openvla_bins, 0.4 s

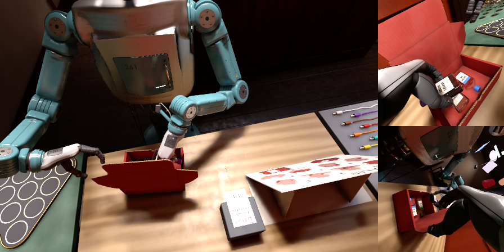R -320 135 669, 55 60 57, 73 -69 2, 62, tips 15 8 124, 21 85 126, 4 85 125. L -95 119 757, -20 50 84, 25 -80 54, 50, tips 15 -13 124, 21 -78 125, 4 -78 126. Base. Camera 808, -6 -57 -82

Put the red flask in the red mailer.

128 128 128 128 128 128 166 128 128 128 128 128 128 128 128 128 98 142 128 125 98 84 93 128 128 128 128 128 128 128 128 128 128 128 128
